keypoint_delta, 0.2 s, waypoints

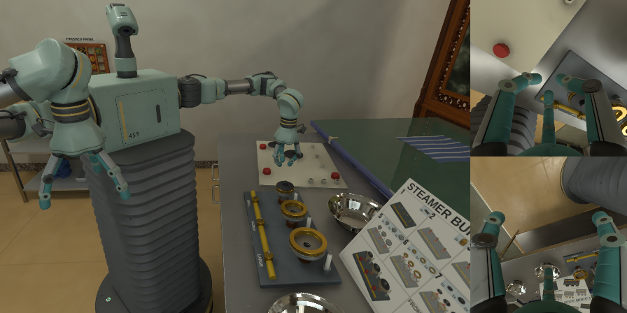R -291 324 487, 0 100 0, 72 0 70, 142, tips 0 -82 147, 71 41 147, -71 41 147. L 203 508 965, 0 100 -1, 92 -1 -40, 27, tips 0 22 147, 19 -10 147, -19 -10 147. Base. Camera 641, 1 45 89, 100 -2 0

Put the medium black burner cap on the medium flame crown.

R500500500 L506512587504500499495500502t500500500i501500500m499500500 B500500500
